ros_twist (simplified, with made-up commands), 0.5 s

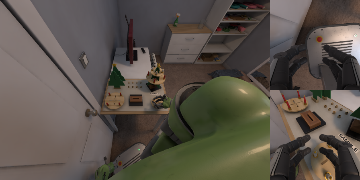R 345 -400 864, 71 38 -59, 48 -88 1, 20, tips 18 -18 146, 18 18 147, -18 18 146, -18 -18 146. L 154 173 480, 5 -8 -100, -11 -99 8, 39, tips 18 28 147, 18 -28 147, -18 -28 147, -18 28 147. Base. Head -31 53. Camera 94 -39 1573, 51 -31 -80, -52 -86 0

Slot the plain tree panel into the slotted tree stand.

right_twist: {linear: {x: 0.150, y: 0.039, z: 0.069}, angular: {x: 0.02, y: -0.02, z: 0.03}}
right_gripper: {position: 0.021}
right_thumb: {thumb_x: 0.000, thumb_y: 0.000, thumb_z: 0.000}
right_index: {index_x: 0.000, index_y: 0.000, index_z: 0.000}
right_middle: {middle_x: 0.000, middle_y: 0.000, middle_z: 0.000}
right_ring: {ring_x: 0.000, ring_y: 0.000, ring_z: 0.000}
left_twist: {linear: {x: 0.000, y: 0.000, z: 0.000}, angular: {x: 0.00, y: 0.00, z: 0.00}}
left_gripper: {position: 0.040}
left_thumb: {thumb_x: 0.000, thumb_y: 0.000, thumb_z: 0.000}
left_index: {index_x: 0.000, index_y: 0.000, index_z: 0.000}
left_middle: {middle_x: 0.000, middle_y: 0.000, middle_z: 0.000}
left_ring: {ring_x: 0.000, ring_y: 0.000, ring_z: 0.000}
cmd_vel: {linear: {x: 0.000, y: 0.000}, angular: {z: 0.000}}
head: {pan: 0.00, tilt: 0.00}
